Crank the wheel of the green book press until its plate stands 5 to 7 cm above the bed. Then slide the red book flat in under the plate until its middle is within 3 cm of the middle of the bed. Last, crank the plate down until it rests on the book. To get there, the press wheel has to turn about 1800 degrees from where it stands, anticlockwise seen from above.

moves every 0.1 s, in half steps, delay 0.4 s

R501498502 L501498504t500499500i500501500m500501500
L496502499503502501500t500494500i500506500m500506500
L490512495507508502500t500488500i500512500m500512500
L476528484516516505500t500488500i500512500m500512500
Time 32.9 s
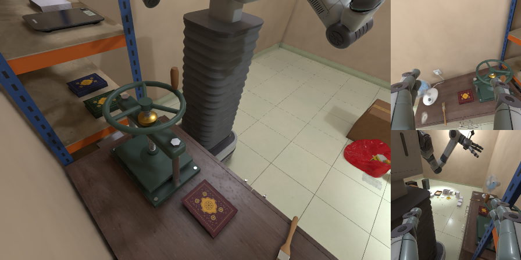C547 R450543467585523452454487412126t500425646i512574647m488574647e438567575 L547508364441545433444536574126t500575645i512426647m488426647e638551429

L462548472528524508500t500490500i500511500m500511500
L448566462536532510500t500493500i500511500m500511500
L441576458541538512500t500495500i500511500m500511500
L436584457544540514500t500495500i500511500m500511500
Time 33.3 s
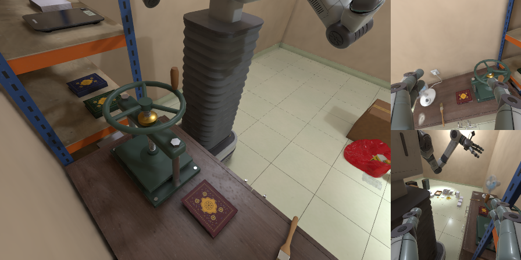C547 R450543467585523452454487412126t500425646i512574647m488574647e438567575 L545510363438547437446533578114t500566646i512435647m488435647e638551429

L438584461541538512500t500494500i500510500m500510500
L435586474536534514500t500493500i500504500m500504500
L437586494528526515500t500492500i500504500m500504500
L439588521515518514500t500491500
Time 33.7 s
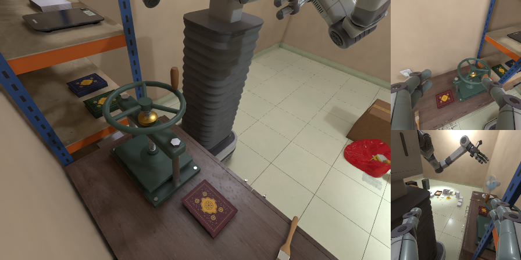C547 R450543466585523452454487412126t500425646i512574647m488574647e438567575 L534524356423555468465506594092t500557646i512448647m488448647e636549424

L445584546504508513500t500495500i500507500m500507500
L452578569493496511500t500501500i500502500m500502500
L459572584482488510500t500499500
L465564590478484511500t500492499i500505499m500505499
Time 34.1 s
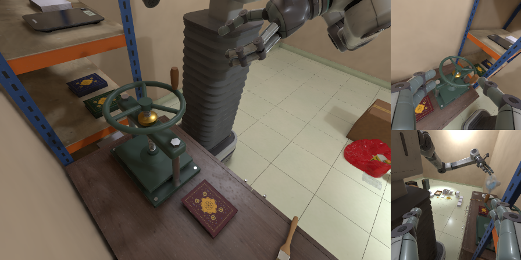C547 R450543466585523452454487412126t500425646i512574647m488574647e438567575 L520543352414551499488481597077t500549646i512455647m488455647e630549416

L466562594476482510500t500482497i500513498m500513498e505552618
L460558581478484509500t500499500i500499500m500499500
L449552558483486507500t500505500i500494500m500494500
L449540531490492503500t500509501i500491501m500491501
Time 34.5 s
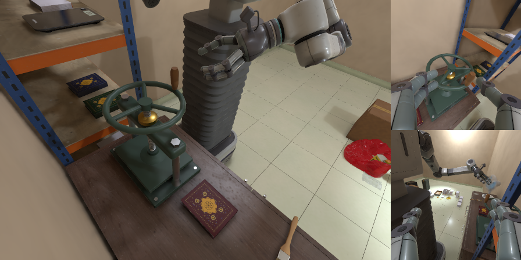C547 R450543467585523452454487412126t500425646i512574647m488574647e438567575 L510560365410544493486487598071t500546646i512458647m488458647e628560428

L459524509
L476510497498500501500
hold
L501498502
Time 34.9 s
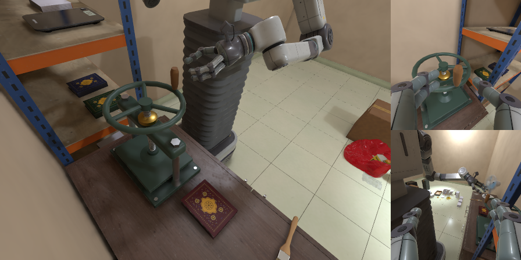C547 R450543467585523452454487412126t500425646i512574647m488574647e438567575 L501572380410537478476499597064t500541645i512460646m488460646e627569448

hold
hold
hold
hold
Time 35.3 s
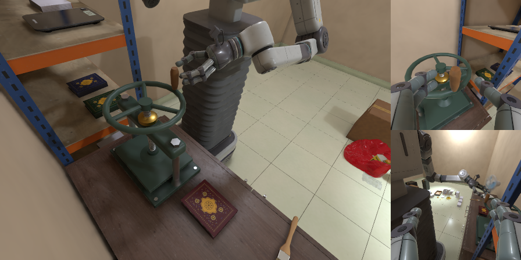C547 R450543466585523452454487412126t500425646i512574647m488574647e438567574 L497574379410536477475500597069t500544646i512457647m488457647e624571447

L503496501
hold
hold
L501498502t500499500i500501500m500501500
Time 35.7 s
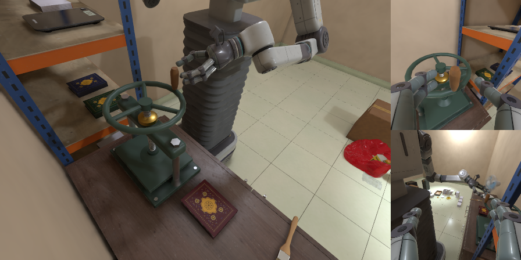C547 R450543467585523452454487412126t500425646i512574647m488574647e438567575 L497574380410536477475500597069t500544646i512457647m488457647e624571447

L491502499t500495500i500505500m500505500
L480508496
L466514492t500495500i500505500m500505500
L457516490t500495500i500505500m500505500
L448520487t500495500i500505500m500505500e452520479
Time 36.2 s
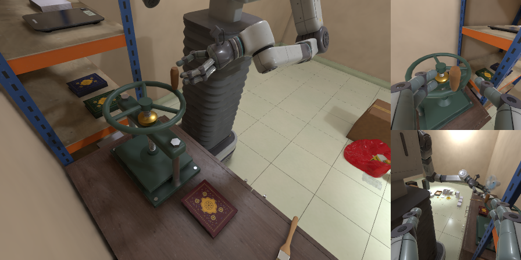C547 R450543467585523452454487412126t500425646i512574647m488574647e438567575 L497574380410536477475500597069t500544646i512457647m488457647e624571447

L446520487t500495500i500505500m500505500e449520482
L448516495t500495500i500505500m500505500
L454512502t500495500i500505500m500505500
L462506514t500495500i500505500m500505500
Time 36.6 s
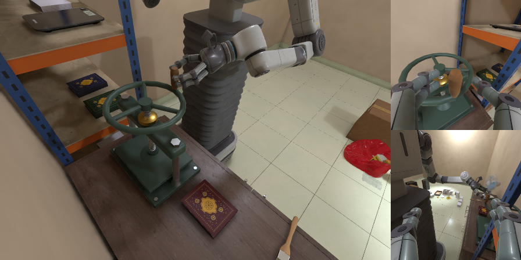C547 R450543467585523452454487412126t500425646i512574647m488574647e438567575 L490577378410536477475500597058t500538646i512463647m488463647e619573444

L467500521t500495500i500505500m500505500
L461496529t500495500i500506500m500506500
L449494531t500495500i500506500m500506500e454518508
L430496532t500495500i500500499m500500499
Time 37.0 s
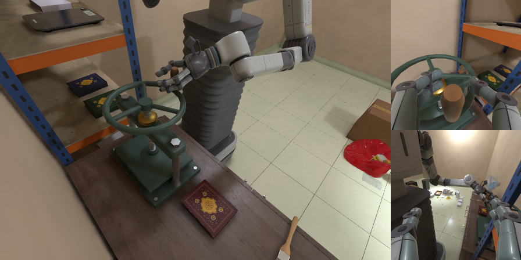C547 R450543467585523452454487412126t500425646i512574647m488574647e438567575 L479581376410536477476500597047t500532646i512468647m488468647e609577441

L417496522500498500500t500495500i500498500m500498500
L406496506t500495500
L399496492t500495500e402506480
L396496467t500495500e393496466
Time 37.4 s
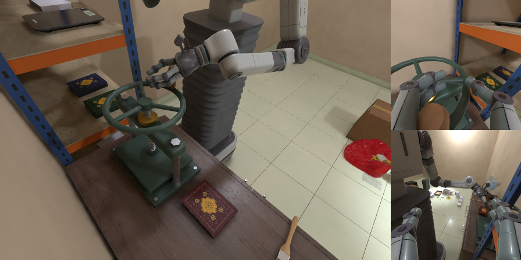C547 R450543467585523452454487412126t500425646i512574647m488574647e438567575 L471581381410536477475500597035t500526646i512474647m488474647e603579441

L399498437t500495500e395482447
L413496408502502499500t500495500e403466432
L432496389t500495500e415456428
L467494372t500497499i500503499m500503499e436452430
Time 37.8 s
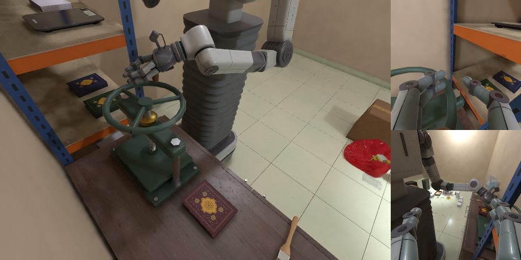C547 R450543467585523452454487412126t500425646i512574647m488574647e438567575 L452581383410536476474500597030t500520646i512473647m488473647e586582440

L504496358t500489495i500510497m500510497e457450430
R508496500 L540496364501504502500t500480490i500518495m500518495e477456440
L566494375t500475485i500522493m500522493e496464453
L592494398t500482489i500516494m500516494e520480464
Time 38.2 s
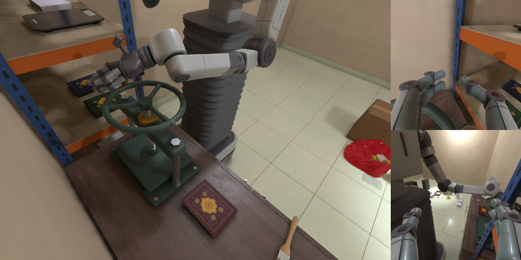C547 R449543467585523452454487412126t500425646i512574647m488574647e438567575 L432581367410537476475500597025t500515646i512473647m488473647e565576428

L611494419t500487493i500513495m500513495e545492476
L629496452t500494498i500507498m500507498e573510492
R504496501 L639496482t500499502i500503501m500503501e591520510
L639496518t500503504i500499502m500499502e606528530
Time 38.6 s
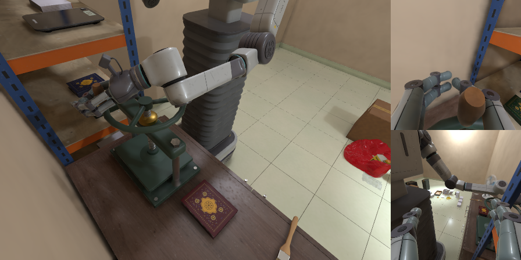C547 R450543467585523452454487412126t500425646i512574647m488574647e438567575 L437581340410537478476500597000t500498637i512488642m488488642e560568416

L631496545498498501500t500508506i500495503m500495503e613530549
L610496577t500508505i500494502m500494502e612530564
L587496599500498500500t500506504i500497501m500497501e605524574
L556496619t500511503i500503501m500503501e588520582
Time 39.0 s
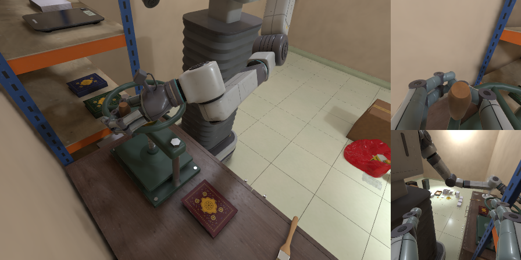C547 R449543467585523452454487412126t500425646i512574647m488574647e438567575 L461580328410537478476500597000t500495638i512491643m488491643e573569414

L529496633t500509502i500505501m500510500e572516584
L494496642501498502500i500506501m500511500e548516579
L463496637m500510499e519516567
L428496619500498500500e479522548
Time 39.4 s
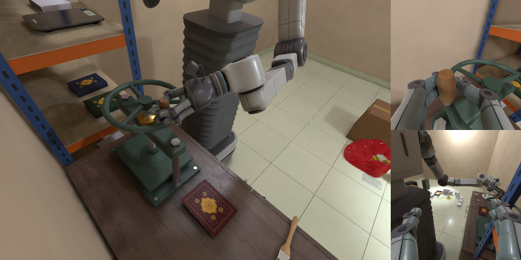C547 R450543466585523452454487412126t500425646i512574647m488574647e438567575 L484580341410536475474501597002t500503643i512485645m488481647e597575426

L404496597e444526534
L383494568m500501499e413528516
L371496542e392524502
L366496508m500499500e379514481
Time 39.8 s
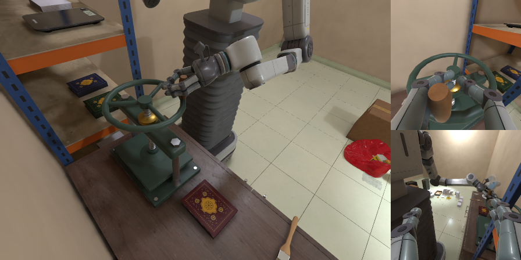C547 R450543467585523452454487412126t500425646i512574647m488574647e438567575 L485579368410536474473500596004t500511645i512489647m488491647e608578442

L371496477i500499500m500498500e377500463
L382494444e384482444
L398496414m500497501e396468428
L425496387e414456418
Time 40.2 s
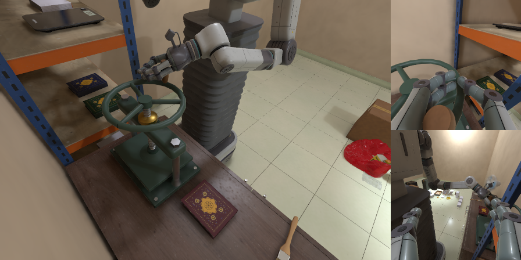C547 R450543467585523452454487412126t500425646i512574647m488574647e438567574 L463579383410536474472500596002t500512645i512491647m488494646e592583446

L455498376e433452420
L498496358t500499500m500499500e459450421
R508496500 L531496356501504502500e478452427
R508496500 L563496374t500498500e499464444
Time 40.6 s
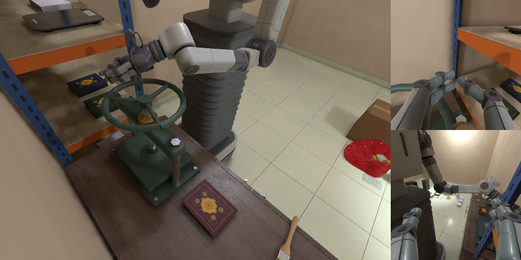C547 R449543467585523452454487412126t500425646i512574647m488574647e438567575 L438579373411536474472501596003t500512645i512490647m488492646e568580436

L585494390501502502500e517474455
L607494419e542490472
R501498504 L624494441e563504487
L637496476e586520507
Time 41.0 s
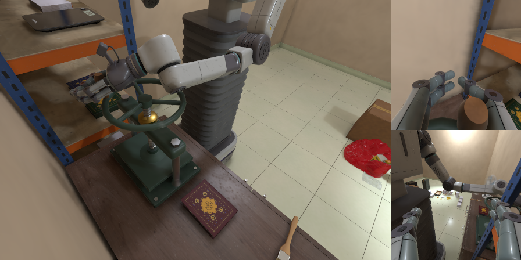C547 R449543467585523452454487412126t500425646i512574647m488574647e438567575 L433579347411537474472501596005t500512646i512490647m488490647e558571421

L636496508e598528524
L630496541500498500500e608532544
L619496568e611530562
L593496597t500498499e601528576
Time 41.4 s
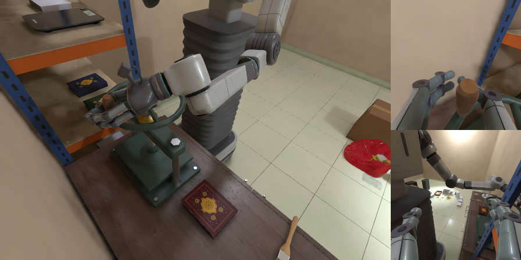C547 R449543467585523452454487412126t500425646i512574647m488574647e438567575 L453578328410536474473500596004t500511646i512490647m488490647e566568414

L568498624500500500500t500500499m500508497e592524589
L532496637501498502500t500501500m500510497e570522591
L501494640i500503498m500508497e548516586
L467496636502498499500i500502499m500507498e519518574
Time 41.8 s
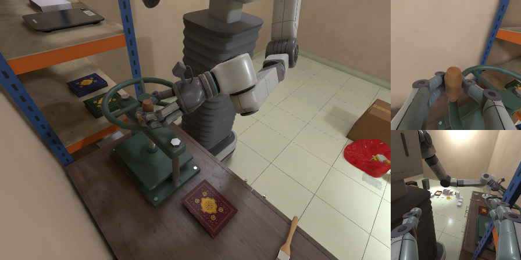C547 R450543467585523452454487412126t500425646i512574647m488574647e438567575 L479578334411536473471501596008t500511646i512489647m488483649e588574423

L438496624m500506498e487520560
L409498604500498500500e450524543
L388498579m500502500e423524528
L374494545m500500501e397520505
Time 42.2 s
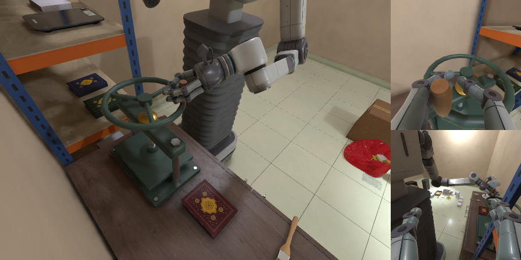C547 R450543467585523452454487412126t500425646i512574647m488574647e438567575 L488577359411536472470500595004t500511645i512490647m488489647e604579441

L371494517m500499501e385510486
L371494481i500499500m500498500e382498463
L383496453m500498500e387484447
L409498430e410476438
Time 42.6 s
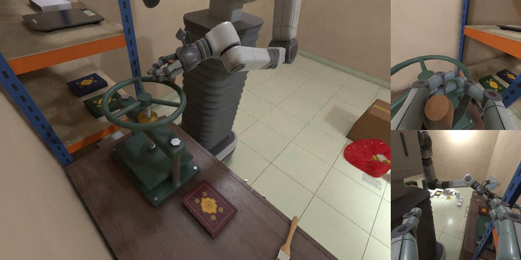C547 R450543467585523452454487412126t500425646i512574647m488574647e438567575 L471577380412536471468500595002t500511645i512491646m488494645e596583450

L435498426m500498501e430472438
L463496436e455476451
L483494451e472482465
L501498470501502502500e491490478
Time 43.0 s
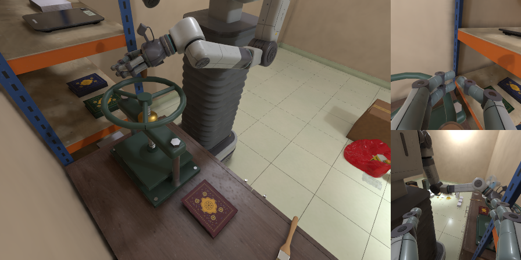C547 R450543467585523452454487412126t500425646i512574647m488574647e438567575 L445577379412536470468500595003t500511645i512490646m488492646e572583444

hold
Lt500499500
hold
L506498494
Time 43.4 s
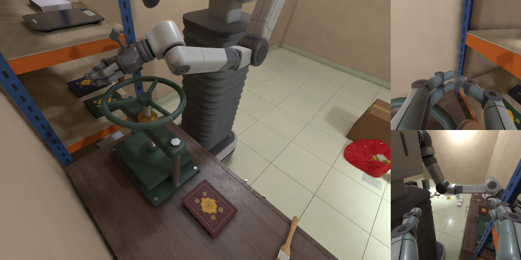C547 R449543467585523452454487412126t500425646i512574647m488574647e438567575 L433576367412537470468501595004t500512646i512490646m488491647e561579435

L502498479
L498498459
L498498427
L508496403e478466444
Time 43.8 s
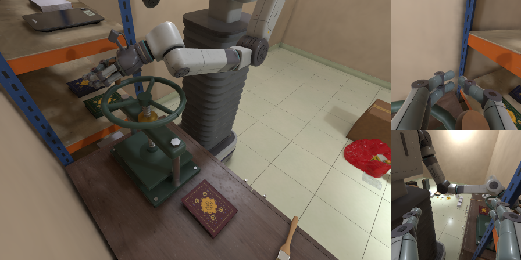C547 R449543467585523452454487412126t500425646i512574647m488574647e438567575 L433576365412536470468500595004t500512646i512490646m488491647e561578434

L529494384e484462440
L551494382500504500500e497464442
L583494389e520474450
L606494411e541488464
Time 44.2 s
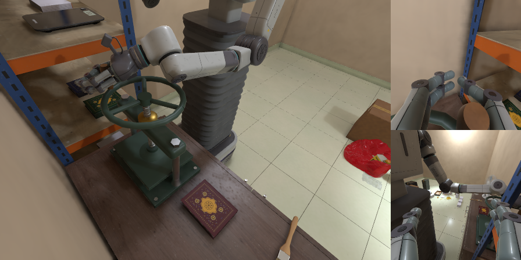C547 R449543467585523452454487412126t500425646i512574647m488574647e438567575 L432577359412536471468500595004t500511646i512490646m488491647e559576429

L626496440501500502500t500499499e567506486
L639494469t500498499e583518504
L638496507500498500500e596528527
L629494539e602532544
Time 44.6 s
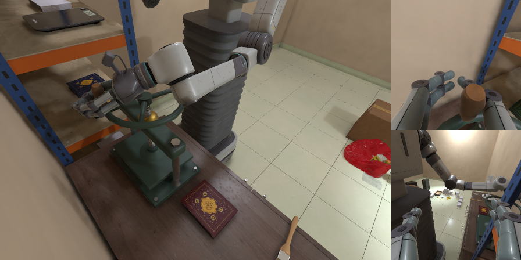C547 R449543467585523452454487412126t500425646i512574647m488574647e438567575 L443576333411537472470500595004t500512646i512490646m488491647e558569418

L612496572e603532562
L594498594501498502500e597530577
L566498620e584526589
L538496635500498500500t500501500m500508497e569522594
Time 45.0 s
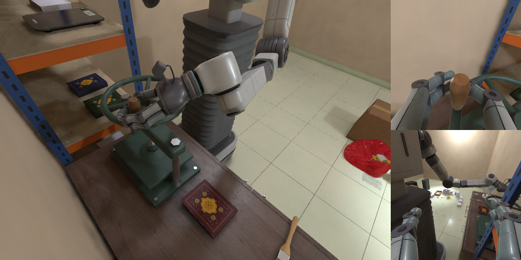C547 R450543467585523452454487412126t500425646i512574647m488574647e438567575 L470576329412536471469500595004t500511645i512490646m488491647e575572418

L500494640i500502500m500508497e542520588
L469496635m500507497e514518579
L437496620502498499500m500506497e482518564
L411496605m500504499e453520550
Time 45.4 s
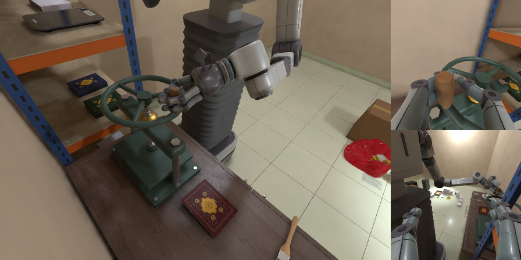C547 R450543466585523452454487412126t500425646i512574647m488574647e438567575 L488576348412536469467500594006t500510645i512489647m488485648e596578434

L388496577m500501500e422520531
L375498549m500500501e400516510
L367494516m500499501e387508487
L368494486m500498501e383496467
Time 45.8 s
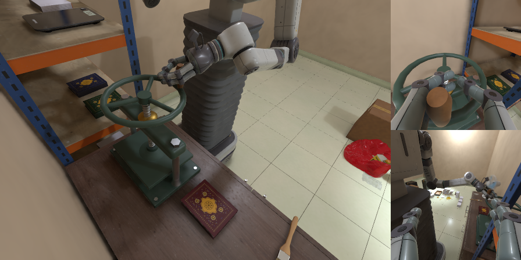C547 R450543467585523452454487412126t500425646i512574647m488574647e438567575 L480575374413537468466500594003t500511645i512489647m488493645e600582450

L378494450e387484445
L394496420m500498501e400470426
L419498395e418462412
L448496380e439454410
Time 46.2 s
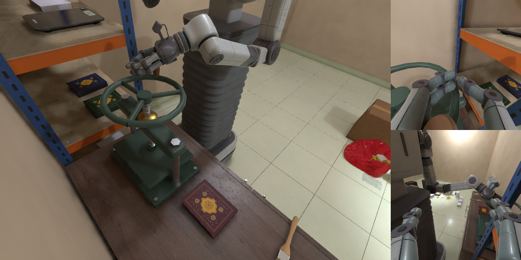C547 R450543467585523452454487412126t500425646i512574647m488574647e438567575 L454575382413537468466500594003t500511645i512490647m488492646e581585453

L483496365e460452410
L523496352499504503500t500499500e484452409
L559498365e506462425
R506496500 L581494383e520472443
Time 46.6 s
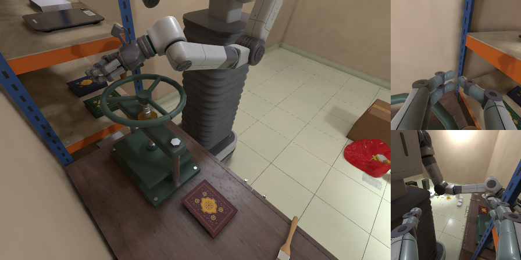C547 R449543467585523452454487412126t500425646i512574647m488574647e438567575 L433575366413537468466500594004t500512645i512490647m488491647e560580439

L604494409e541486462
R499498504 L618494436e558500478
L633496469500500500500t500499500e577518499
L638496499t500498500e592528520
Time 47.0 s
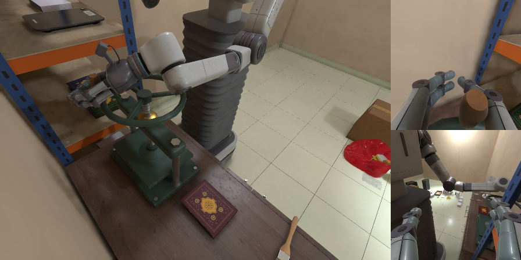C547 R450543466585523452454487412126t500425646i512574647m488574647e438567575 L437575338412537469466500594004t500512645i512490647m488491647e555571423

L632496533501498502500e598534541
R504496501 L623494560e600534559
L599496591500498500500e595532575
L575498613e584528589
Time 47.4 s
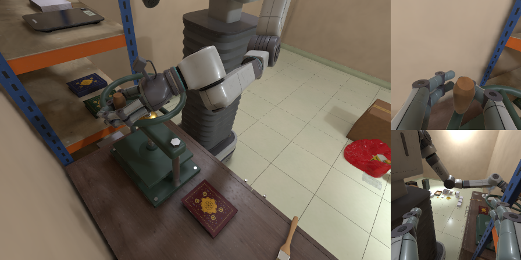C547 R449543467585523452454487412126t500425646i512574647m488574647e438567575 L458574327412536469467500594004t500512646i512490647m488491647e567571418

L539498632502498499500t500501500m500508497e565526595
L510496641t500501500m500507497e545522597
L474496640500498500500m500507497e517518589
L445494628m500506498e490516576
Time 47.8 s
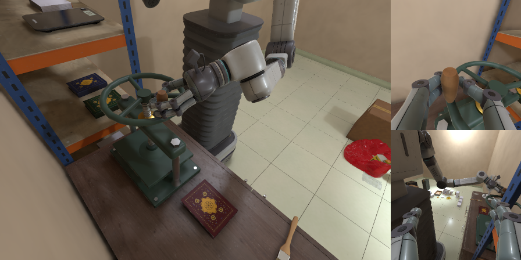C547 R450543466585523452454487412126t500425646i512574647m488574647e438567575 L485574340413536467465501594007t500510646i512489647m488484649e588578429

L416496608m500504499e456516555
L394496585501498502500m500501500e430516538
L375494556e404512515
L369494524m500499501e391506494
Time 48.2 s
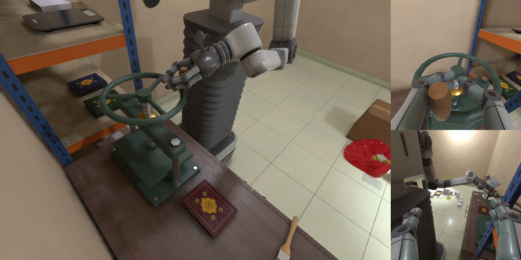C547 R450543467585523452454487412126t500425646i512574647m488574647e438567575 L485573367413536465463501593004t500511646i512489647m488491646e598583449

L367494491e383496467
L377496461m500499501e390484448
L392494429e398472427
L410498400m500499500e413462410
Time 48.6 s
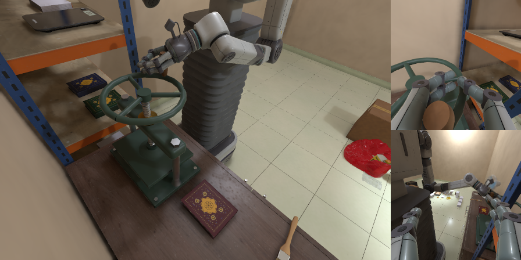C547 R450543467585523452454487412126t500425646i512574647m488574647e438567574 L463573382414536465462500593003t500511646i512490647m488492646e585586457

L439498379502502499500m500499500e434454401
R504498499 L472496370e456452405
L518496354500502500500e483454405
L550498363e504460417
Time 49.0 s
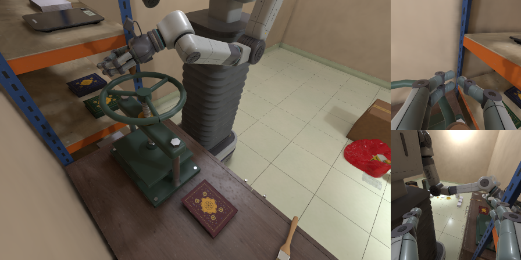C547 R449543467585523452454487412126t500425646i512574647m488574647e438567575 L438572372414536465462500593003t500511646i512490647m488491647e563583448

L578496380e522472437
L599494400t500499499e538482453
L617494430e557500474
L630494460t500498499e573514492
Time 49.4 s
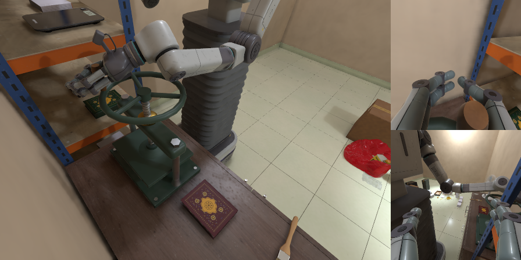C547 R449543467585523452454487412126t500425646i512574647m488574647e438567575 L433573346414537465463500593004t500512646i512490647m488490647e552574429

L640496492e589528516
L635496523e595534536
L627496557500498500500e599536557
L608496584e595536575
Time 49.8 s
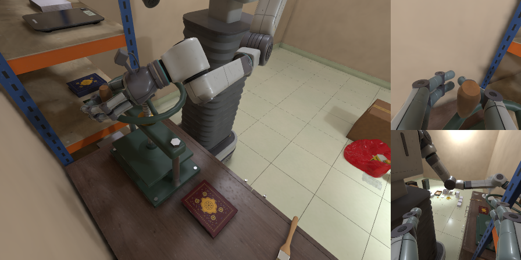C547 R449543467585523452454487412126t500425646i512574647m488574647e438567575 L453572327413537466463500593005t500512645i512490647m488490647e560570419

L582498609500498500500t500498500e582532590
L551498631t500500501m500508497e569528600
L514494638501498502500m500509497e545522597
L483494635t500501500e522518592
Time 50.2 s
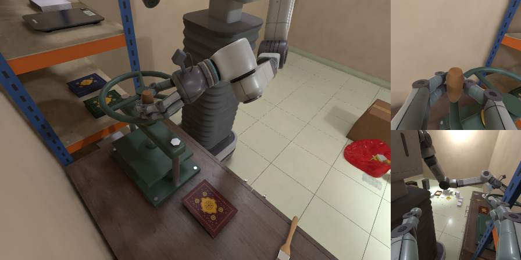C547 R450543467585523452454487412126t500425646i512574647m488574647e438567575 L479571333414536465462500593006t500511645i512490647m488485648e579577426

R499498503 L458498616500498500500m500507498e495514573
L448496587e479510553
L451498559m500501500e475508533
L465498536m500499500
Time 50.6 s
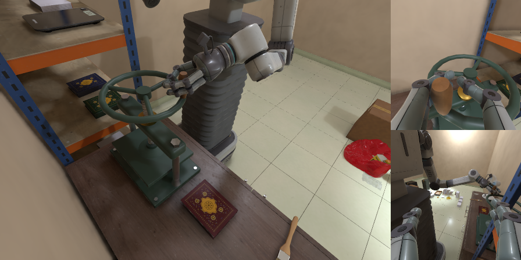C547 R450543467585523452454487412126t500425646i512574647m488574647e438567575 L488571358414536463461500592005t500511646i512490647m488488647e594583445

R503498501 L483496518m500498501
Lm500498501
Lm500498501
L503498501
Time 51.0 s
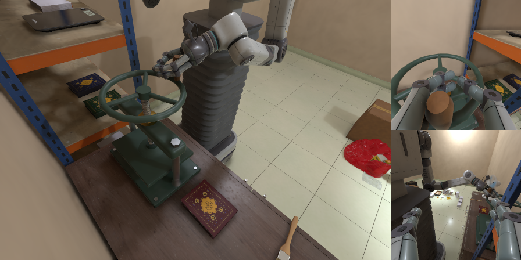C547 R449543467585523452454487412126t500425646i512574647m488574647e438567575 L479571375415536463460500592002t500511645i512490647m488493646e591585457

Lt500501500i500499500m500499500
Lt500514504i500486504m500486504
Lt500545504i500461505m500461505
Lt500569493i500428493m500435496
Lt500573479i500430484m500430485
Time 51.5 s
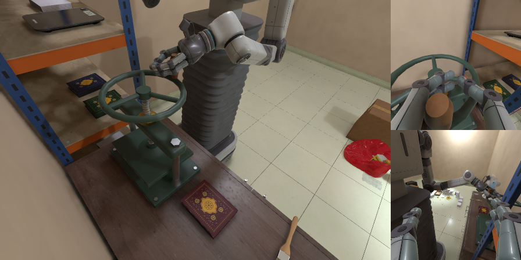C547 R450543467585523452454487412126t500425646i512574647m488574647e438567575 L477571376414536463460500592004t500511645i512490647m488490647e590585458

Li500445477m500444478
Lt500527483i500470482m500466481
Lt500511491
Lt500507494
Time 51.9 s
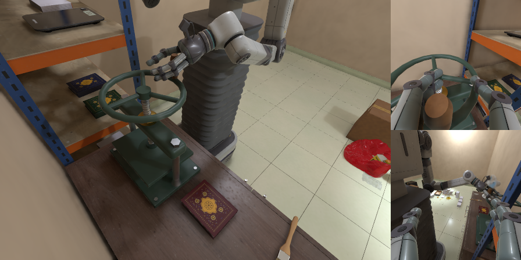C547 R449543467585523452454487412126t500425646i512574647m488574647e438567575 L477571376415536463460500592078t500550650i512454652m488456652e590585458

hold
hold
L510488505t500498501i500502501m500502501
L522474510
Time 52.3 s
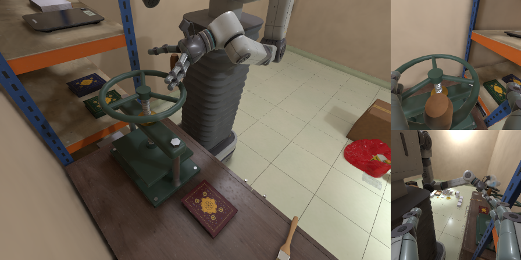C547 R450543467585523452454487412126t500425646i512574647m488574647e438567575 L477571376415536463460500592126t500597631i512400630m488400631e590585458

L541452517
L554436525503500503500e522496510
L558432530513502515500e522498525
L551440535523504528500e516498539
